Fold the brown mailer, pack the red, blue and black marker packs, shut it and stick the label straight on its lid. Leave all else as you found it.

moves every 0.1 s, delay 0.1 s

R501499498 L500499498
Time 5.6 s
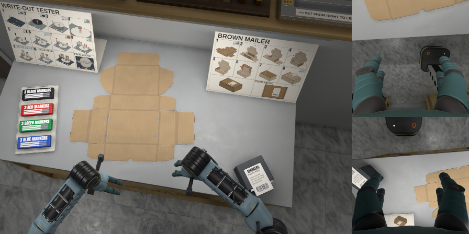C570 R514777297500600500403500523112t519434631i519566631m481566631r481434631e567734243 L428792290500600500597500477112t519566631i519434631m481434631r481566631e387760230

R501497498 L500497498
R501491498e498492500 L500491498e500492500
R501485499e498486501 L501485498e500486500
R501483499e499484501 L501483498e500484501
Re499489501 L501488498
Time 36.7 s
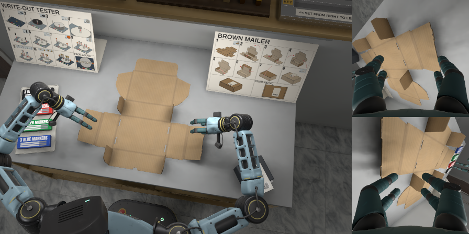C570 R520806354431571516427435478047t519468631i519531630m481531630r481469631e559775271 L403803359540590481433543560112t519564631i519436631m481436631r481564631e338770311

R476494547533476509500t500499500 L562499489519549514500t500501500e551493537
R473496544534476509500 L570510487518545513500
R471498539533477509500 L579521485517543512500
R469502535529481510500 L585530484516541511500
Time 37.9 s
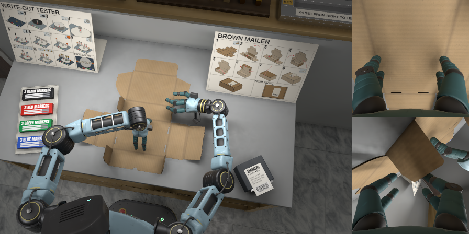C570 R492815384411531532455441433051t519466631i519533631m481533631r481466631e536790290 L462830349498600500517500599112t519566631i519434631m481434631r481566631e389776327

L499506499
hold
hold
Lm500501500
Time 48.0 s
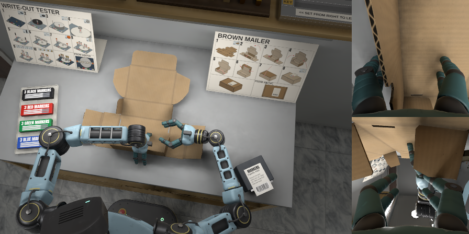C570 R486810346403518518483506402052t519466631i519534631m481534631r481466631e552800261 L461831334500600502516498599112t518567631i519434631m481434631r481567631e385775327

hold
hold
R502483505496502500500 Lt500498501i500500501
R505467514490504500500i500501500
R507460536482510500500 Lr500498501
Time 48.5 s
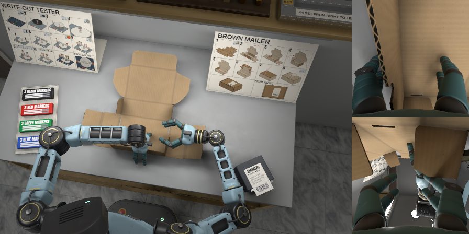C570 R486808346403518518482504402053t519466631i519536632m481534631r481466631e553798262 L461831334500600502516498599112t518567631i519434631m481434631r481567631e385775327

R506466556475515499500i500499499
R503479570473519499500
R501490574473520500500 Lt501497501
R499504565478519500500 Li500501500
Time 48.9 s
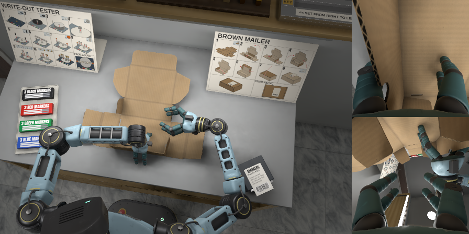C570 R488798363407524527468480407052t519466631i519535631m481534631r481466631e550792275 L461831334500600502516498599112t518567631i519433631m481434631r481567631e385775327

R499516553482518501500 Lm500501500
R499530535486514502500
R500538520489511503500 Lt500497500i500501500r500498501
R499535503492506502500
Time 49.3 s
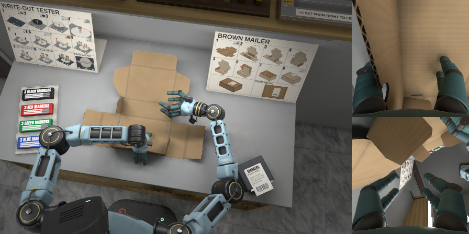C570 R488803379412529537454462420052t519466631i519534631m481534631r481466631e544791283 L461831334500600502517498599112t519566631i519433631m481434631r481567631e385775327

R497525489497504501500
R496509478506502500500 Lr500497501
R495497471515501500500 Lt500498501i500502500
R496490468519500500500
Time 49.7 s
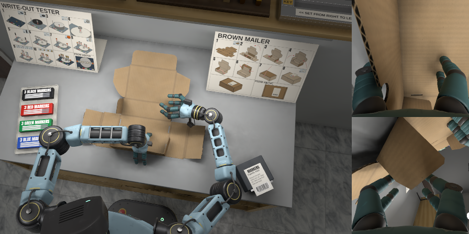C570 R488811377413528540451460422052t519466631i519534631m481534631r481466631e546795277 L461831334500600502517498599112t519566630i519433631m481433631r481567631e385775327

R496489466518498501500 Lt500498502
R496491465515494501500
R497493465512491502500 Li500502501
R497497464510487501500 Lm500502501
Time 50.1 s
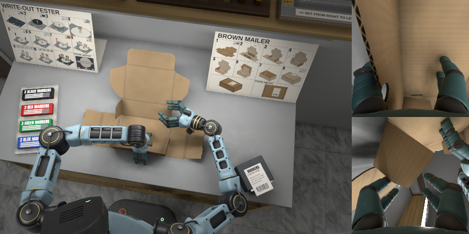C570 R487807366412520543453476415053t518465631i519534631m481534631r481466631e551798267 L461831334500600502516498599112t519566631i519434630m481434631r481567631e385775327

R498500464509484499500 Lt499497501
R499504464507481498500t500502500
R499507465507480498500 Lr500496501
R500510468507482498500 Li500502501
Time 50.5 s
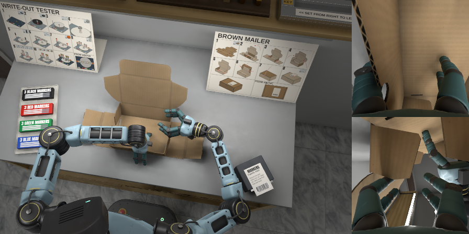C570 R486807355406517530468485407053t518465631i519534631m481534631r481466631e552799264 L461831334500600502516498599112t518566631i519434631m481434631r481567631e385775327

R500511472508484498500t501503500 Lt500497501
R500511479509489498500 Li500502502
R499509486510494498500 Lr500497502
hold
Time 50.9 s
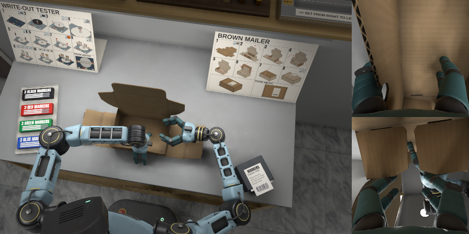C570 R486810347403517516482494402052t519466631i519534631m481534631r481466631e552799262 L461831334500600502516498599112t518566631i519434631m481434631r481566631e385775327

Lr500496502
R499504498502499500500
Ri500503501
Li500502500m500502501
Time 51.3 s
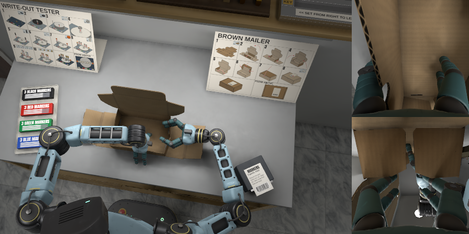C570 R486810346403517516484499401049t519466631i519531630m481534631r481466631e552799262 L461831334500600502516498599112t518566631i519434632m481434631r481566631e385775327

Ri500505501
R498503499500500500500
Ri500506501
hold
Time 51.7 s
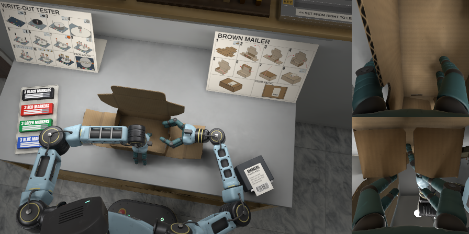C570 R486810346403517516484499401049t519466631i519531631m481534631r481466631e552799262 L461831334500600502516498599112t518566631i519434631m481434631r481566631e385775327

Ri500507501
R499504499 L499501499i500503501
Ri500507500 L499488498
Rt500501500 L498469498
L493442497i500501500
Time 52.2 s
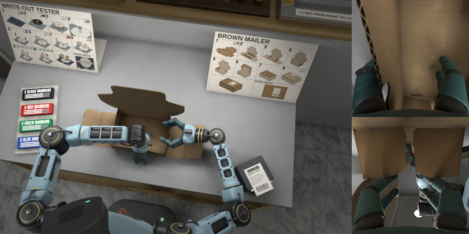C570 R486810346403517515484499401050t519467631i519533631m481534631r481466631e552799262 L461830334500600501516499599112t518564632i519435631m481435631r481565632e385774327

Ri500506500 L487423497499499500500t500496499i500505499m500505499r500495499
Rt500499500 L476430498500490500500t500490499i500511500m500511500r500491499
Ri500506500 L464448501500479500500t500490499i500511499m500510499r500491498
L446469507500467500500t500489499i500511499m500511499r500491499e453484496
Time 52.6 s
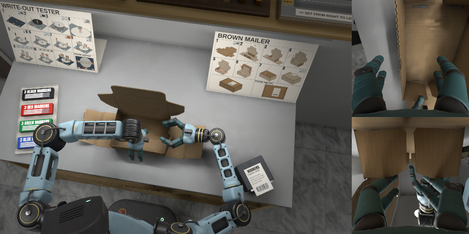C570 R486810346403518516484499401051t519466631i519534631m481534631r481466631e552799262 L457810334500600501512499599098t518557631i519443632m481442632r481557632e380765328

L429482512499459500500t500489500i500511500m500510500r500490500e435484489
L413489517499454500500t500488500i500512500m500512500r500488500e421486480
L403492519499452500500t500497500i500505500m500504500r500496500e416491470
L400495520499451500500t500489499i500518499m500518499r500482499
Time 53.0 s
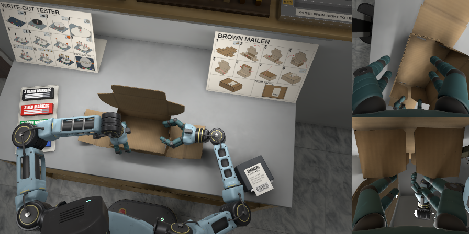C570 R486810346403518515484499401053t518466631i519535631m481534631r481466631e552799262 L436804338501600501470499595071t518543631i519456631m481454631r481545631e358761324

L402498521499452501500t500497500i500504500m500505500r500495500
L404503527499452501500t500496500i500505500m500504500r500496500
L406507533500453501500t500502500i500496500m500497500r500503500
Rt500501499 L410512539500454501500m500498500
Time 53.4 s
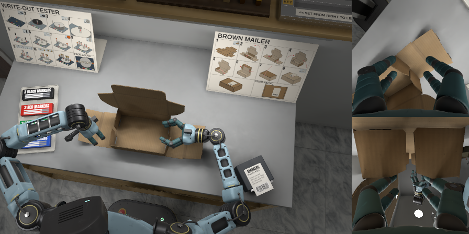C570 R486810346403518516484499401053t518465631i519535631m481534631r481466631e552799262 L406803345501600500427500568059t518539631i519463631m481462631r481538631e336761310

Ri500504500 L417517541500456501500
L432523539500461501500
Rt500501500 L449529536500468501500
L466539533500479501500
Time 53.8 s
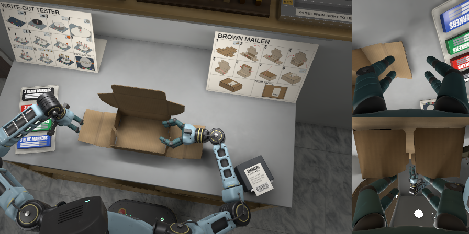C570 R486810346403518515484499401052t518466630i519535631m481534631r481466631e552799262 L382809358501600500404501529063t518540631i519460631m481460631r481540631e329763302

L479547529
Rt501501501 L489539520
L494524511
Ri500504500
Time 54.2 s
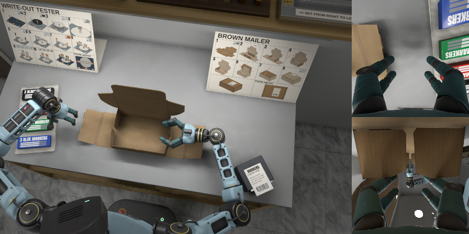C570 R486810346403518516484499401052t518466631i519535631m481534631r481466631e552799262 L375821367501600499401501516063t518540631i519460631m481460631r481540631e331766304

hold
L500501499501500501500
L501500499
hold
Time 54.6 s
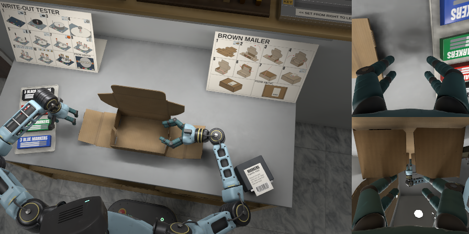C570 R486810346403518516484499401052t519466631i519534631m481534631r481466631e552799262 L374823367500600500401500516063t518540631i519460631m481460631r481540631e331766304

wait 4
L501499500
hold
hold
Rt500500499 L500500500
hold
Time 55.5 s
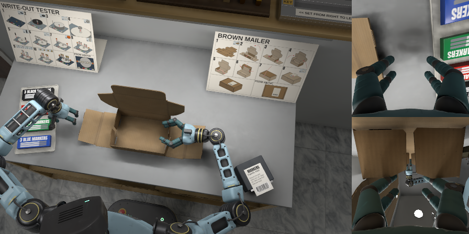C570 R486810346403518516484499401052t519466631i519534631m481534631r481466631e552799262 L375822367500600501401500516063t518540631i519460631m481460631r481540631e331766304

Ri500503500
Ri500503501
L503504499500500501500
L507513498500500504500
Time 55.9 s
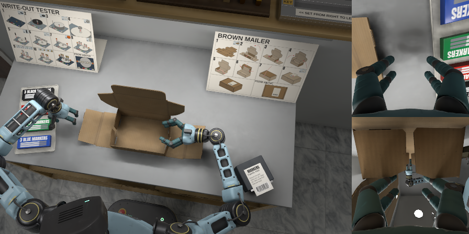C570 R486810346403518515484499401052t519466630i519534631m481534631r481466631e552799262 L375823368500600501401499516063t518540631i519460631m481460631r481540631e331767304

L512517497500500505500
Rt500501501i500504500 L516512497
L518502496500500496500
L519493496498500482500
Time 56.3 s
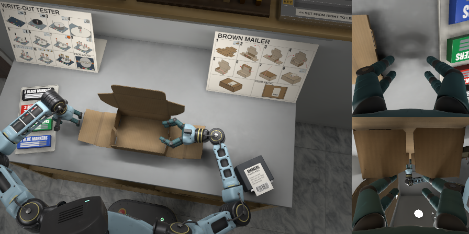C570 R486810346403518516484499401051t518466631i519534631m481534631r481466631e552799262 L379827367496600500401496516063t518540631i519460631m481460631r481540631e333768307

L521488496496500471500
L527487495495500465500m500496500
Ri500504500 L533486495495500466500m500495500
L540484494495500469500m500494500
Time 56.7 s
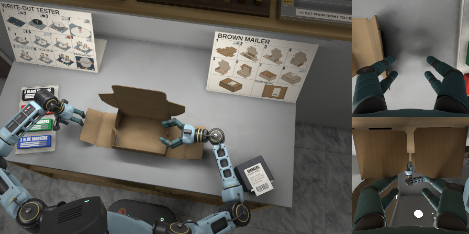C570 R486810346403518516484500401052t518467631i519535631m481534631r481466631e552799262 L387823365528596496405528515062t518540631i519461631m481463631r481540631e330769303

Ri500503500 L543481494496500474500i500498500m500494500
Rt501499500 L543477493497500479500m500495500
L541476493498500484500m500496500
Ri500502500 L541477493498500487500
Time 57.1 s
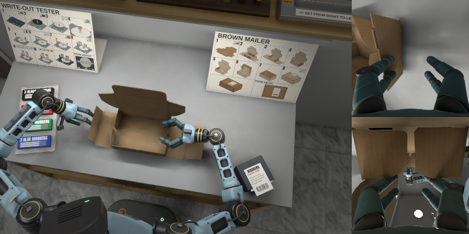C570 R486810346403518516484500401052t519466631i519535631m481534631r481466631e552799262 L400816363551586492415552514063t518540631i519461631m481460631r481540631e331770303

L542480493498500489500m500496500
L543483493498500490500
Ri500502500 L545488492498500490500
L546493492499500490500i500499500m500497500
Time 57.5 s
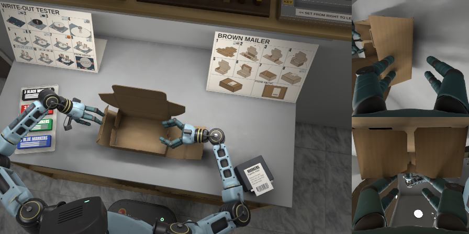C570 R486810346403518516484500401052t519466631i519535631m481534631r481466631e552799262 L413811361561579490422561512064t518540631i519460631m481459631r481540631e334771306

L546499492499500491500e513505512
Ri500501500 L544504493499500492500
L540509494499500493500m500501500
Rt500499499 L533515494499500495500m500503500
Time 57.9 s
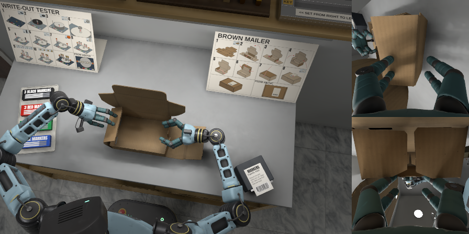C570 R486810346403518516484500401052t519466631i519535631m481534631r481466631e552799262 L427811359568573489428568511064t518540631i519459631m481457631r481540631e338773310

L525515496500500496500
L515511497500500498500i500501501
Lm500503500
Lm500504500
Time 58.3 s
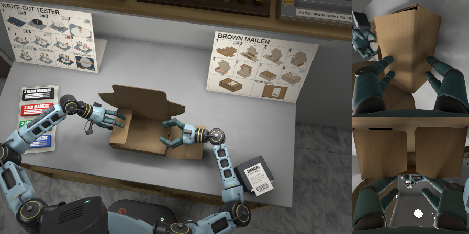C570 R486810346403518516484500401052t518466630i519534631m481534631r481466631e552799262 L434814358570571489430571511065t518540631i519458631m481458631r481540631e340776311

Li500502500
Rt501499501 Li500502500
Li500503500m500504500
L501501499500500502500t500495500i500499500m500501500r500495500
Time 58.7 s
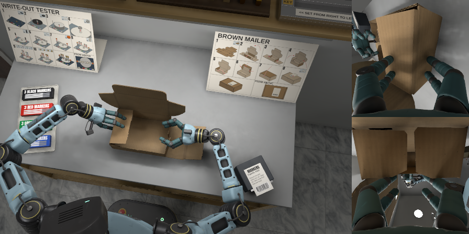C570 R486810346403518516484500401052t519466631i519534631m481534631r481466631e552799262 L434815358570570489430571511065t518540631i519459631m481459631r481540631e340776311

L503503499501500505500
L504504499502500510500t500495500m500499500r500495500
L505505499502500515500t500495500m500500501r500495500
L505506499503500518500t500495500m500500501r500495500
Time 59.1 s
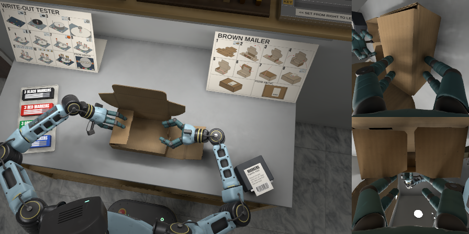C570 R486810346403518516484500401052t519466631i519534631m481534631r481466631e552799262 L434816358564576490425565512060t518534631i519458631m481459631r481535631e342774313

L504506499503500520500t500495500r500495500
L503506500504500521500t500499500i500502500m500502500r500499500
L502506500503500521500t500496499i500511499m500510499r500492498
L501506500503499520500
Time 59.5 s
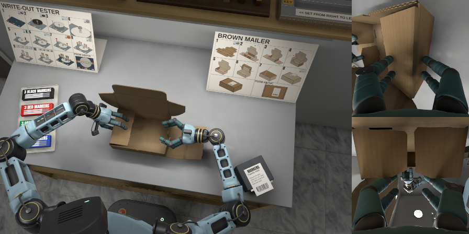C570 R486810346403518516484500401052t519466631i519534631m481534631r481466631e552799262 L435818358547588492413548514054t518531631i519460631m481461631r481531631e347771317

L500505500503499520500t500494499m500510499r500491498
Ri500501500 L499505500503500519500t500494500i500506500
L499504500503500518500t500494500i500505500m500506500r500492500
Ri500501501 L499504500503500517500t500494500i500506500m500507500r500493500
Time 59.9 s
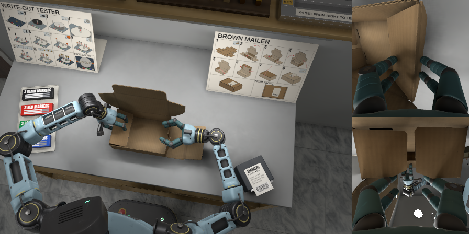C570 R486810346403518516484500401052t519466631i519534631m481534631r481466631e552799262 L434819358528596495405529515041t518525630i519468631m481468631r481525630e353768321

L498504500503500516500t500495499i500506499m500507499r500493499
L498504500503500515500i500506499m500507499r500494499
L498504500503500515500t500495499i500507499m500508499r500492499
L498504500502500514500t500494500i500507499m500508499r500492499
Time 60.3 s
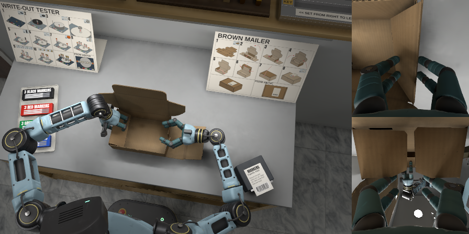C570 R486810346403518516484500401052t519466631i519534632m481534631r481466631e552799262 L433821358512599498402512516032t518520629i519472630m481472630r481520630e359766324

Rt500500501 L497504500502500514500t500494499i500509498m500510498r500491498
Rt499500500 L496503500502500512500t500494499i500511498m500512498r500491498
Rt499500500i500501500 L496502501502500510500t500493499i500512498m500513497r500490498
Rt500500499 L496501501t500493498i500512497m500513496r500490497
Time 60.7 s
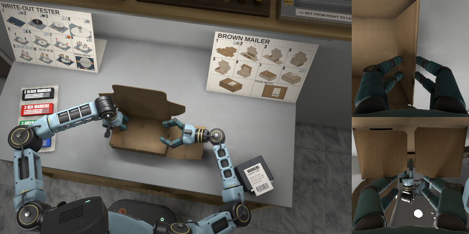C570 R486810346403518516484500401052t518466631i519534632m481534631r481466631e552799262 L432822358498600501401498516021t518514629i519477630m481477630r481513629e364764326

Li500513497m500515496r500490497
Rt501500500i500502499 L497501500500500502500t500494498i500514496m500516495r500490496
L497501500i500516495m500517494r500489495
Rt501500500 Lt500494498i500517494m500518494r500488495
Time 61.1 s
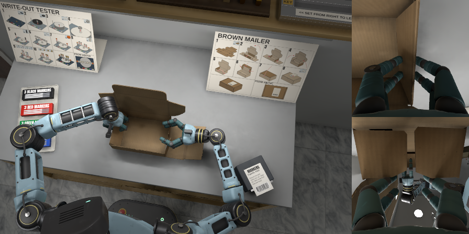C570 R486810346403517516484500401051t518466631i519534631m481534631r481466631e552799262 L432822358495600501401495516018t518512629i519478630m481478630r481511629e365764326

Lt500493497i500518494m500519493r500488495
Rt501499500 Lt500492497i500519493m500520492r500487494
Li500520493m500521492r500486494
Rt501499500 Lt500491496i500521492m500522491r500485493
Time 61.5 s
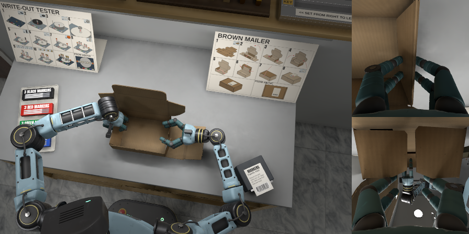C570 R486810346403517516484500401051t518466631i519534631m481534631r481466631e552799262 L432822358494600501401494516016t518511628i519479630m481478630r481511628e365764326

Lt500491496i500522491m500523490r500484492
Lt500490496i500523491m500524490r500483492
Rt501499501i500502501 Lt500490495i500524489m500525489r500482491
Lt500489495i500525489m500526488r500481490
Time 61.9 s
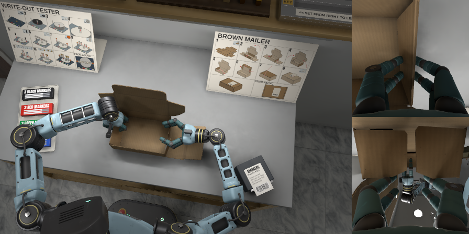C570 R486810346403518516484500401052t519466631i519534631m481534631r481466631e552799262 L432822358494600501401494516015t518511628i519480630m481479630r481510628e365764326

Li500526488m500527488r500480490
Lt500488494i500527487m500528486r500480489
Li500527486m500529486r500479489
Lt500487494i500528486m500530485r500478488
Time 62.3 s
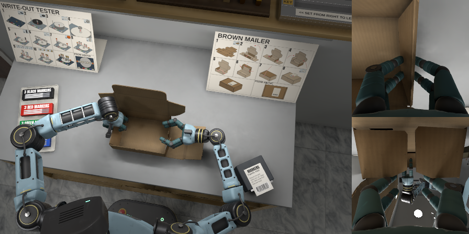C570 R486810346403518516484500401052t519466632i519534631m481534631r481466631e552799261 L432822358494600501401494516013t518510627i519481630m481480630r481509628e365764326

Rt501499499 Lt500487494i500529485m500530484r500477488
Lt500486494i500530484m500531483r500477487
Lt500486493i500531483m500532482r500476486
hold
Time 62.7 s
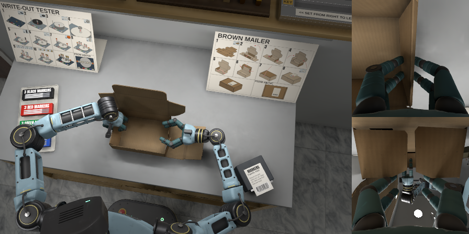C570 R486810346403518516484500401052t519466631i519534631m481534631r481466631e552799262 L431822358494600501401494516012t518509627i519481630m481481630r481509628e365764326

hold
hold
hold
Rt500499501 L499500500
hold
